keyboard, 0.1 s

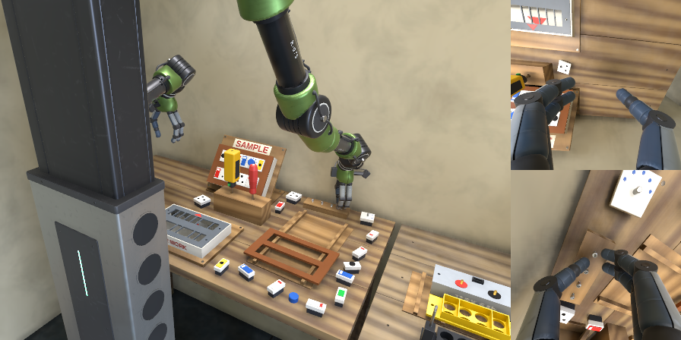R 318 629 1129, 0 100 -4, 6 -4 -100, 16, tips 0 -18 146, 12 16 147, -12 16 147. L -288 425 1199, 0 100 0, -87 0 49, 60, tips 0 39 146, 12 -38 147, -12 -38 147. Base. Camera 676, 1 41 91, 100 -3 0

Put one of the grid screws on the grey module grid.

R> f2 x1
